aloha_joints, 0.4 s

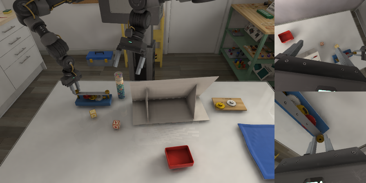R joints 84 31 -125 101 -53 -12 -96, 460 -256 93, 0 0 -100, 96 -28 0, 25. L joints 102 24 -102 127 -74 -31 -7, 530 116 349, 56 -17 -81, -30 -95 0, 110. Torso joints 826. Base. Camera 1126 356 758, -72 -24 -65, -27 96 -5
[1.780, 0.425, -1.774, 2.213, -1.298, -0.539, -0.118, 1.00, 1.470, 0.541, -2.187, 1.770, -0.925, -0.206, -1.675, 0.23, 0.826, 0.000, 0.000, 0.000]

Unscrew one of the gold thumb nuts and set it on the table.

[1.781, 0.426, -1.773, 2.211, -1.298, -0.536, -0.120, 1.00, 1.501, 0.520, -2.247, 1.773, -0.880, -0.190, -2.551, 0.18, 0.825, 0.000, 0.000, 0.000]
